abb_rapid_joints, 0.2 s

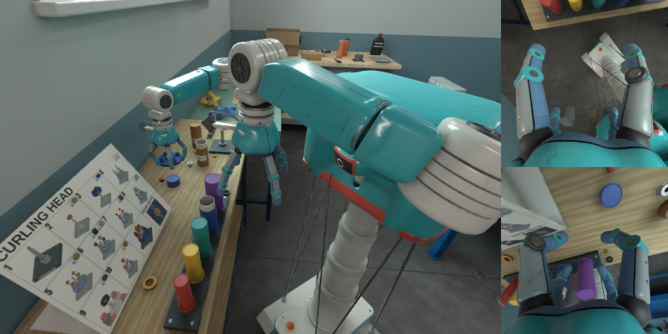R joints 62 77 -61 87 -88 86 35, 479 -455 177, -1 0 -100, -98 19 1, 65, tips 0 -39 123, 39 0 123, 0 39 123, -39 0 123. L joints 106 23 -66 78 -75 101 -10, 418 -23 356, 0 0 -100, -1 -100 0, 126, tips 0 73 123, 73 0 123, 0 -73 123, -73 0 123. Torso joints 526. Base. Camera 643 312 663, -44 -69 -57, -85 53 2
T_ROB_R: MoveAbsJ [62.1,76.7,-61.3,87.4,-88.3,86.4,34.8], vmax, fine, tool0;
T_ROB_R: g_MoveTo 65.0;
T_ROB_R: Set_thumb [0.0,-39.0,122.8];
T_ROB_R: Set_index [39.0,0.0,122.5];
T_ROB_R: Set_middle [0.0,39.4,122.9];
T_ROB_R: Set_ring [-39.0,0.0,122.9];
T_ROB_L: MoveAbsJ [105.9,22.5,-66.0,77.8,-75.4,100.7,-10.5], vmax, fine, tool0;
T_ROB_L: g_MoveTo 126.1;
T_ROB_L: Set_thumb [0.0,72.7,123.1];
T_ROB_L: Set_index [72.8,0.0,123.1];
T_ROB_L: Set_middle [0.0,-72.8,123.1];
T_ROB_L: Set_ring [-72.8,0.0,123.1];
Set_torso [526.1];
Set_base [0.0,0.0,0.0];

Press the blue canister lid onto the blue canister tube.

T_ROB_R: MoveAbsJ [58.5,79.1,-61.2,82.9,-87.7,83.4,30.2], vmax, fine, tool0;
T_ROB_R: g_MoveTo 65.5;
T_ROB_R: Set_thumb [0.0,-38.5,122.8];
T_ROB_R: Set_index [39.3,0.0,122.6];
T_ROB_R: Set_middle [0.0,39.7,122.9];
